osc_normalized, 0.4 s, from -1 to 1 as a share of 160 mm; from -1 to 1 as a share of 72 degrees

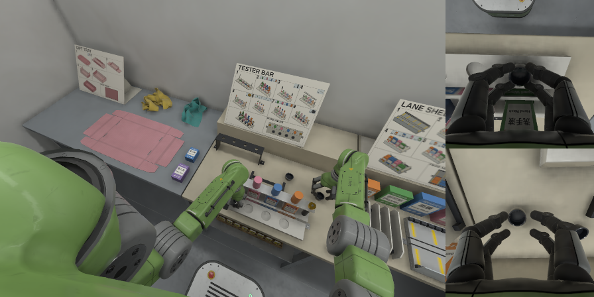R 605 -239 52, 0 0 -100, -1 100 0, 36, tips 18 -26 147, 18 26 147, -18 26 147, -18 -26 147. L 417 121 30, 0 0 -100, 0 100 0, 16, tips 19 16 145, 18 -16 145, -18 -16 145, -18 16 145. Base. Camera 102 29 847, 55 24 -80, 40 -92 0

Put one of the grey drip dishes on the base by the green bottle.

[0.013, -0.034, -0.181, 0.000, 0.000, 0.000, 0.43, 0.000, 0.000, 0.000, 0.000, 0.000, 0.000, 0.000, 0.000, 0.000, 0.000, 0.000, 0.000, -0.001, 0.002, 0.005, 0.000, 0.000, 0.000, 0.71, 0.003, 0.053, 0.020, 0.000, -0.085, 0.031, 0.000, -0.092, 0.036, 0.000, 0.089, 0.033, 0.000, 0.000, 0.000]
